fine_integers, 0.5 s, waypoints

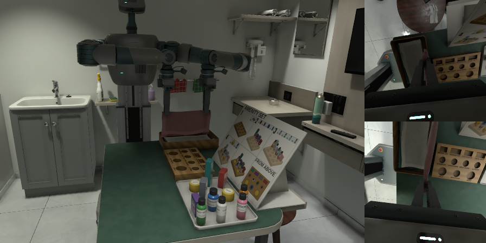R 505 147 208, 0 -1 -100, 100 4 0, 9. L 499 347 208, 0 0 -100, 100 3 0, 9. Base. Camera 1737 -34 525, -94 20 -28, 20 98 2
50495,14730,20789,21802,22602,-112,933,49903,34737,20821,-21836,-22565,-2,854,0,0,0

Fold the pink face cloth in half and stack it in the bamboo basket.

48580,17973,20586,21704,22667,-7,618,47889,38044,20688,-21766,-22578,-4,571,-1,5,5
